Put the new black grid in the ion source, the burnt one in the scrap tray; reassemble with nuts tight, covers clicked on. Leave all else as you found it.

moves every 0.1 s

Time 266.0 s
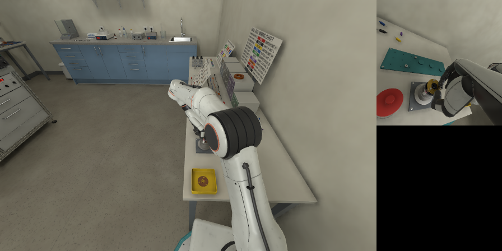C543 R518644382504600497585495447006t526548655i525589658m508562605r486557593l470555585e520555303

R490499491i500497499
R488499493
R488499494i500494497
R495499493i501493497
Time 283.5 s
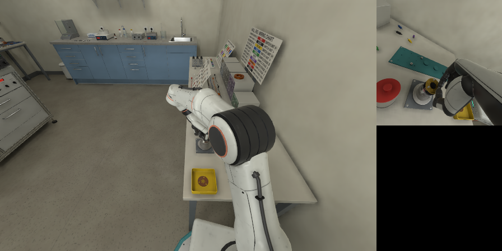C543 R519645380504600498594495467000t525553653i526580656m509562603r486557591l470556582e522550296

R500498499501504500500t503523488i504478487m500500495r500500496l501501496
R500498500501511500500i504478487m500500495r500500496
R501498500500516500500i503477486m500500496r500501496l501501497
R501499500500518500500m500500496r500501496l500501497
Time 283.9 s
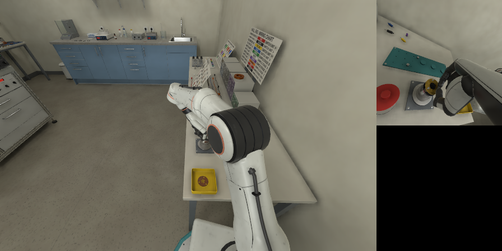C543 R519645380504600498588495453000t523554654i526581656m509561596r486557586l470557578e521553300

R500499499500518501500m500500496r500501496l500501497
R500499499500519501500m500500496r500501496l500501497
R500499498500515500500t506522487m500501496r500501497l500501497
R500499498500507500500
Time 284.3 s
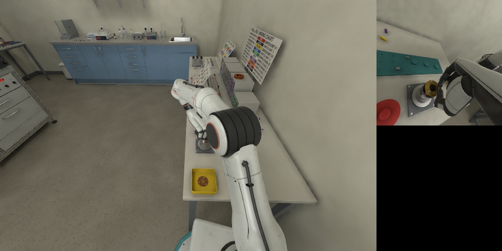C543 R519645380504600497573495432000t521554654i527581657m509562591r486558581l469559574e522557305

Rt508523487m500502498r499502498l500501498
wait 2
Rt505513494i502486493
Rt500501499i500498499m500499500r500499501l500500501
Rt500499500i500501500
Rt500498500i500502500
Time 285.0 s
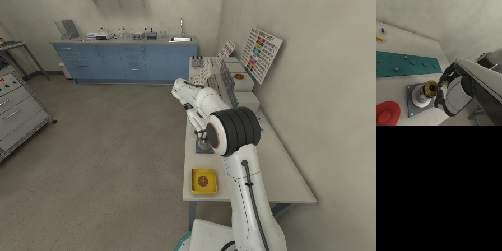C543 R519645380503600497572496431000t520553654i527582657m509563589r486559580l468560573e522557306

R500499498t500498500i500502500
Rt500497500i499502500
Rt502492500i499508499m500499506r500499503l501498503
Rt502489500i498510499m500499508r501496505
